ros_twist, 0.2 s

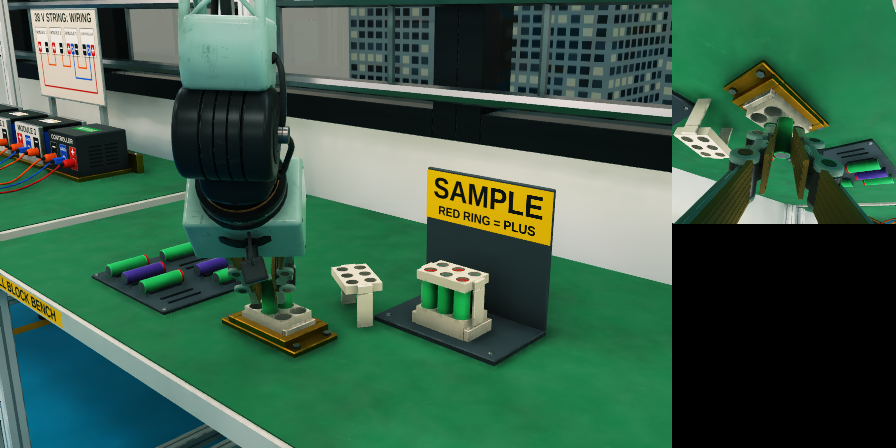R 356 -643 880, 50 -50 -71, 71 71 0, 20. Camera -346 -86 1231, 69 -67 -29, -70 -71 -2

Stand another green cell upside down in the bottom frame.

twist: {linear: {x: 0.000, y: 0.000, z: 0.000}, angular: {x: 0.00, y: 0.00, z: 0.00}}
gripper: {position: 0.014}
